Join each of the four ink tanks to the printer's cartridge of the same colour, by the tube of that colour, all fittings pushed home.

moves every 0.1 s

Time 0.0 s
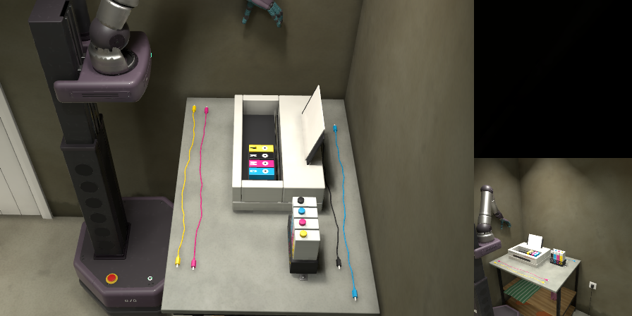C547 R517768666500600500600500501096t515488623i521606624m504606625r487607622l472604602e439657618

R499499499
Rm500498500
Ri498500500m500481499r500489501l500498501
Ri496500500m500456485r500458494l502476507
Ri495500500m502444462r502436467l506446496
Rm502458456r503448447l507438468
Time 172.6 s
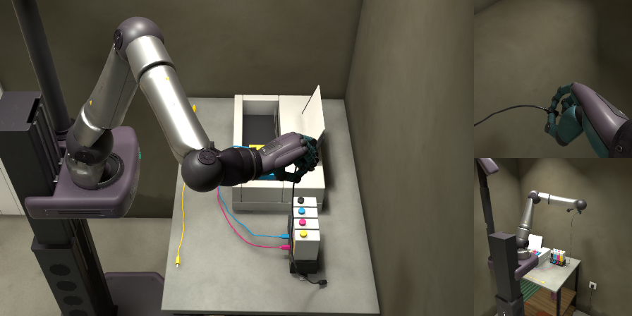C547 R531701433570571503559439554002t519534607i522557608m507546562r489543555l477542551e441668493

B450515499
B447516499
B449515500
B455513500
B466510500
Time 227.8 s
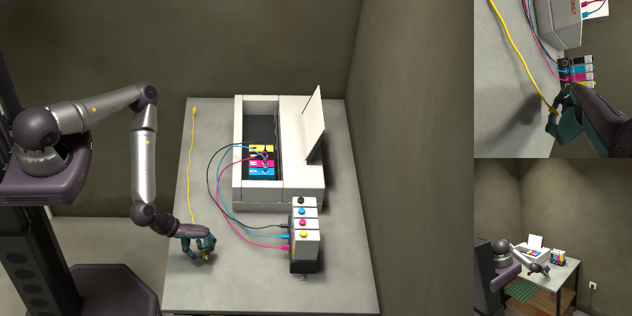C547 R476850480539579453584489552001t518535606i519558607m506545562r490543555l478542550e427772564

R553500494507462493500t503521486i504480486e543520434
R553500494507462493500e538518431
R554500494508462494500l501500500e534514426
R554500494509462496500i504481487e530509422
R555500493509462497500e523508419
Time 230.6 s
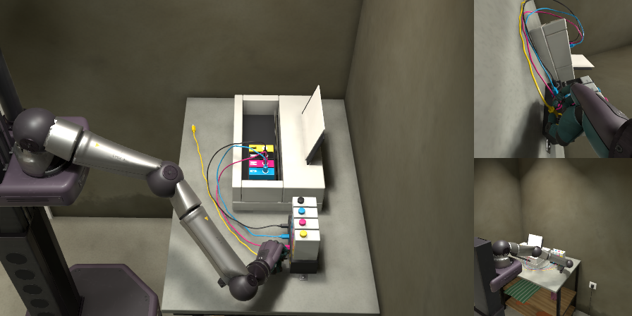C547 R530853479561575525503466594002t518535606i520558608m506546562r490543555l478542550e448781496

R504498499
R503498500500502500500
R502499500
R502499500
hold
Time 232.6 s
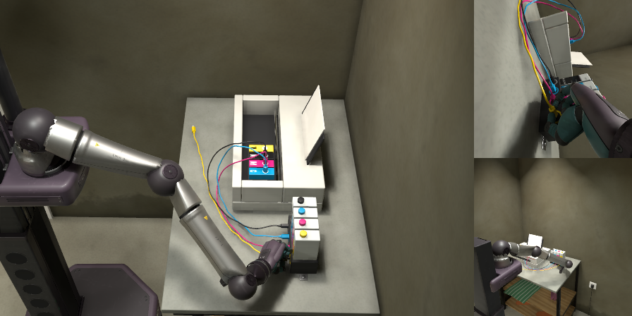C547 R533852479567571523504466594002t519535606i519558608m506545563r490543556l478542551e448781497

R501496499500500491500t498504498i500495498
R500497499500500491500
R500498499t498504498i501496498
hold
Rt498504498
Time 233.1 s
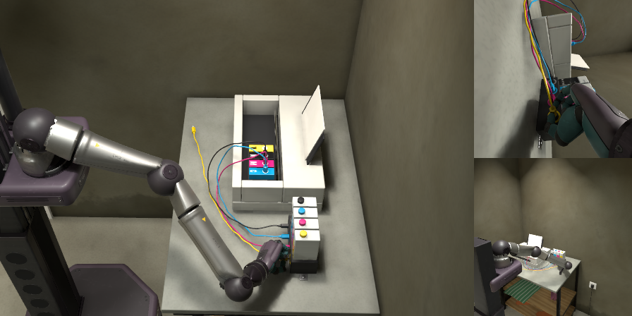C547 R533851479573564522501466594003t519534606i519558607m506545563r490543556l478542551e448782497

hold
Rm500500501
Rt499505498r500499501l500499501
Rt500512494i502490495m500500503r500499502l501499502
R501500499t501520488i503482489
R502499499t502524484i504479485m500500501r500500501l501500500
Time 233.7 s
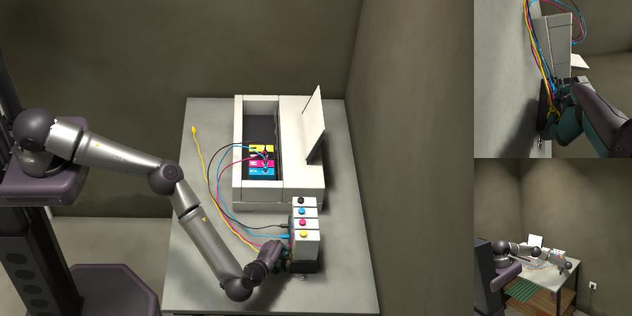C547 R533851478573564522501466594002t518534606i520558607m506545565r490542558l479541552e448782497

R503498499m500500498r500501499
R505498497t502525484i504478485r500501498l500501499
R505499495t502525483
R505501496l500500499
R506502497
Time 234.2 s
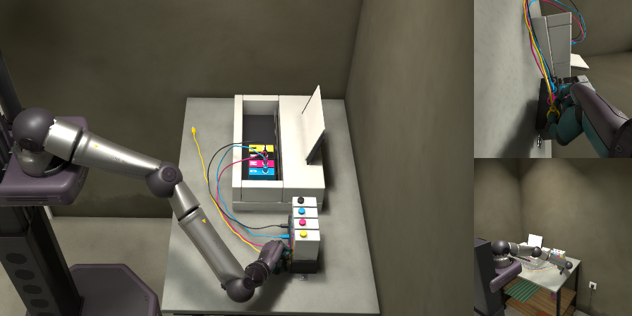C547 R534851478573564523501466594002t519535606i519559608m506545563r490543556l478542551e447782495

R506503498
R507502500e500498492
R506500501
R507498501
R505497500
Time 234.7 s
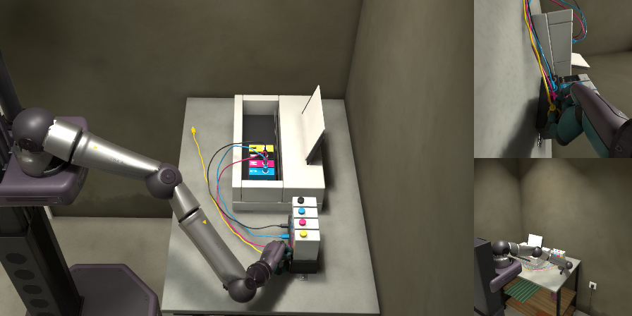C547 R536851478573564522501466594001t519536606i518559608m506545563r490543556l478541551e447781494

R505496499
R505496497
R506497496
R506498496
R506500497
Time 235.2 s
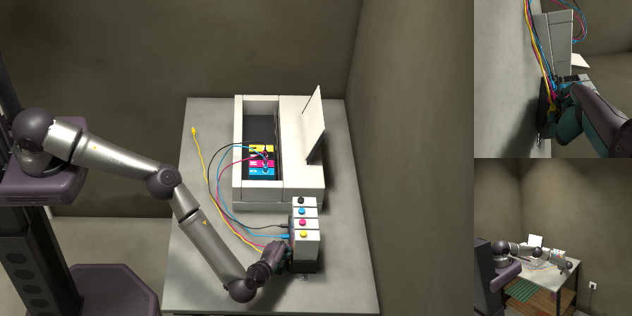C547 R536851478574564523500466594001t519536606i519559608m506545563r490543556l478541551e447781493

R506501498
R506501499
R506500499
R506499499
hold
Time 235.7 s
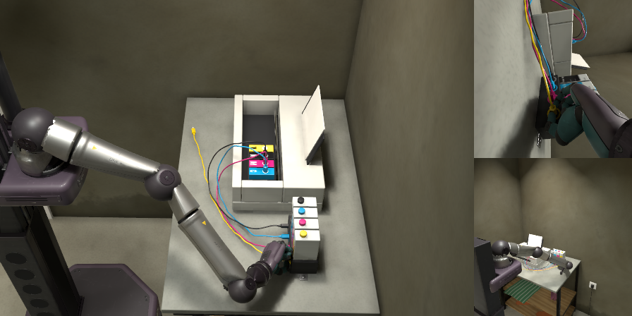C547 R536851478574564523500466594001t519536606i519559608m506545563r490543556l478541551e447781493

R506498498
hold
hold
R502499499t501515492i503485491
R498499500t500503499i500497499
R497499500t500498500i500501500
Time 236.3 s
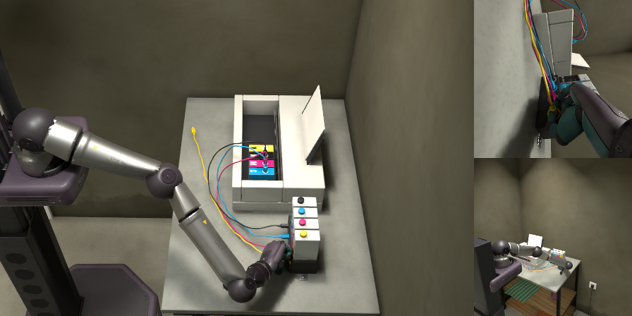C547 R536851478574564522501466594002t519535606i518559609m506545563r490543556l478541551e447781494

Rt500496500i500504500
Rt500492500i500508500m500500502r500499501l500499501
Rt499492500i499508499m500499505r500500503l500499502
Rt499495500i499504499m500498507r500499504l501498506
Rt499499500m500499507r500499503l501499504
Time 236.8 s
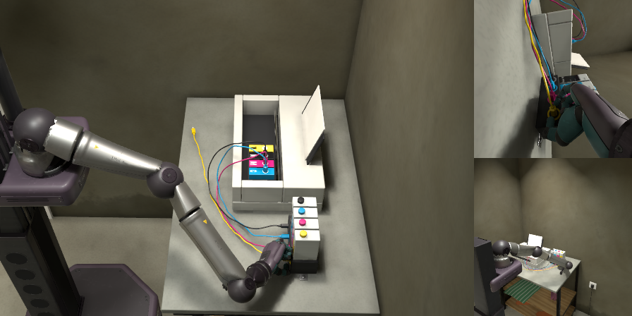C547 R535851478573564522501466594014t518527606i517568608m506543568r490543559l478540553e448781494

Ri500499500m500500506r500497504
Rr500498504l500500503
Rl500500504
Rr500500502l500500504
Rr500500502l500500505
Rt499499500i500501500r500500502l500500504
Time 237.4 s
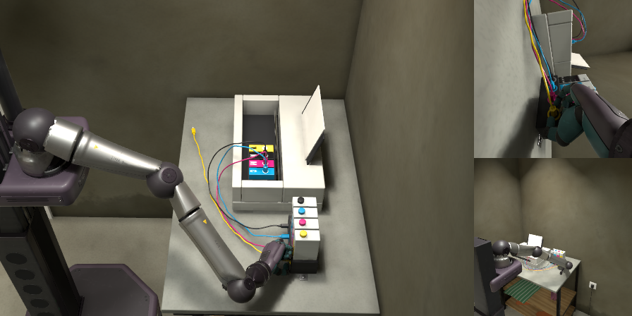C547 R535851478573564522501466594013t518528606i517567608m506543574r490540565l479539560e448781494

R499496500500500500500
R498492500
R494484500500501501500
R489476500500503503500
R480467500499508507500l500500499
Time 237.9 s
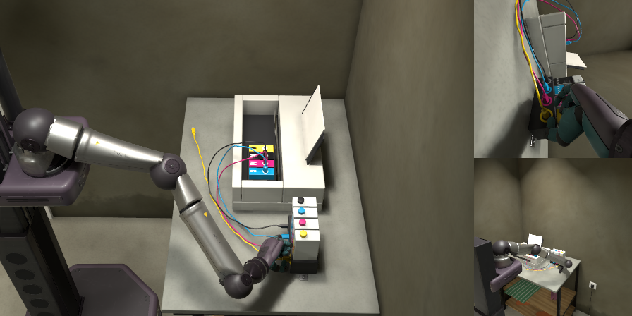C547 R533845478573566521504466594014t517527606i517568608m506543574r490540566l479539562e450778499

R472460500498512511500l500500498
R463456504498515515500
R456456509499516516500l500500498
R451460517500515515500e494468563
R449465524501513512500e488472562
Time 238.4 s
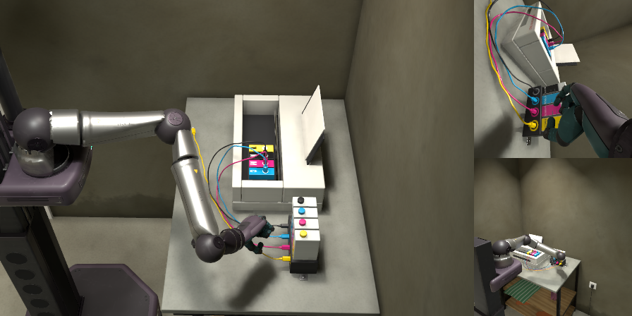C547 R514827481560580504532472590014t517527606i517568608m506543574r490540566l478539560e452762526

R449469530501511510500e484475557
R449471534501509509500e480475555
R448472536501508508500e476475553
R448472536502507508500e473475551
R448473536502507508500
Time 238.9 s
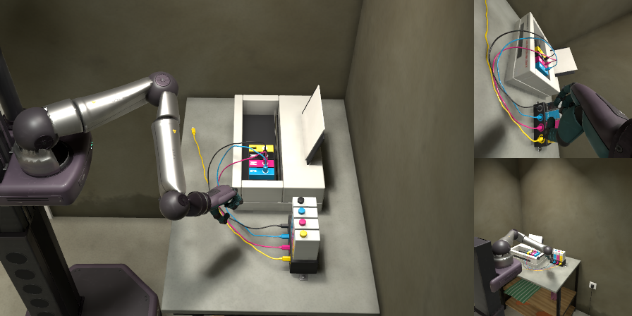C547 R491814496550587498548475584014t517527606i517568608m506543574r490540566l478539560e442750552

R449474536502507508500
R452478538502508508500
R457484540502509508500e453472546
R466495545503509509500e448474544
R475506550505510510500e443478542
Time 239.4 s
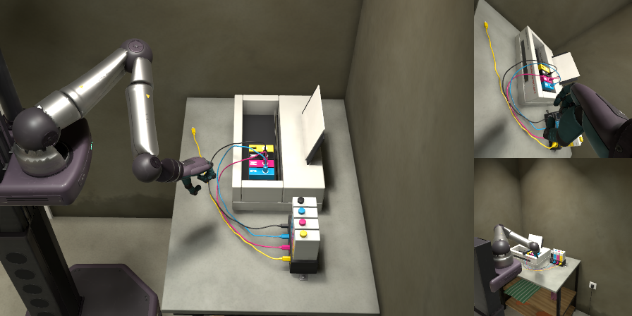C547 R472808515538592495561479576014t517527606i517568608m506543574r490540566l478539560e423737573

R483516555506511511500
R488523558506513511500
R490526559506513510500e443479524
R491527560506513510500e448481518
R491528560506513510500e455483512
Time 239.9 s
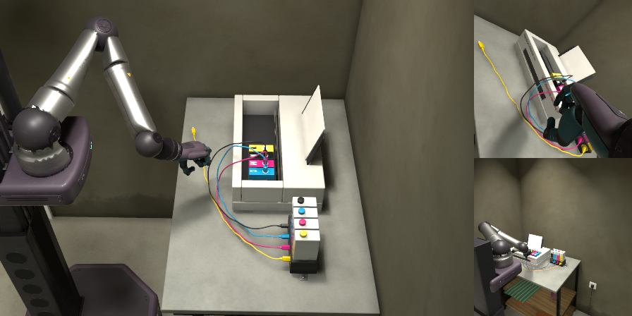C547 R467819542522598499578484560014t517527606i517568608m506543574r490540566l478539560e399728585

R492528560506513510500e462483508
R492528560507513510500e471486504
R492527559508513509500e477489503
R491527559509513508500e482494502
R491527559509513507500e486499502
